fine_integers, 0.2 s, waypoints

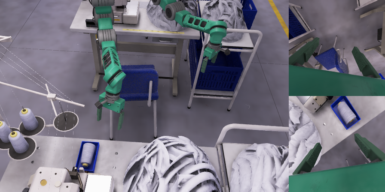R 408 -615 197, 11 -33 -94, -97 -24 -3, 104. L 548 48 212, 0 0 -100, 0 -100 0, 104. Camera 985 -1075 1197, -42 52 -74, 76 65 3
40799,-61473,19732,22924,-18027,4278,10400,54849,4782,21174,-31416,3,1,10400

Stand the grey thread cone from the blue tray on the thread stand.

40799,-61473,17590,22923,-18023,4281,10400,54853,4782,18962,-31415,6,3,10400
